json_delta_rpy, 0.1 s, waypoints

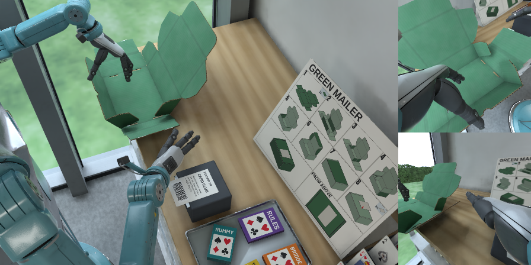R 441 -106 889, 13 68 -72, 99 -4 14, 29, tips 55 104 75, 27 143 97, 4 153 102. L 469 216 913, -38 -20 -90, -89 32 31, 96, tips 15 11 123, 21 -104 125, 4 -105 125. Base. Camera 96 -745 1908, 37 49 -79, 80 -60 -1

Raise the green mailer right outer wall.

{"right": {"position": {"x": 15.5, "y": 3.8, "z": 6.3}, "rotation": {"roll": 5.4, "pitch": 1.8, "yaw": -7.0}, "thumb": {"thumb_x": -0.2, "thumb_y": 0.0, "thumb_z": 0.1}, "index": {"index_x": 0.0, "index_y": 0.1, "index_z": -0.1}, "middle": {"middle_x": 0.1, "middle_y": 0.0, "middle_z": 0.4}}, "left": {"position": {"x": -8.7, "y": 2.3, "z": -25.2}, "rotation": {"roll": -0.2, "pitch": 1.2, "yaw": 1.5}, "grip": 0.99, "thumb": {"thumb_x": 0.0, "thumb_y": 1.3, "thumb_z": -0.2}, "index": {"index_x": 0.0, "index_y": -0.4, "index_z": -0.2}, "middle": {"middle_x": 0.0, "middle_y": -0.2, "middle_z": 0.0}}, "base": {"forward": 0.0, "left": -0.1, "turn_left": 0.0}}
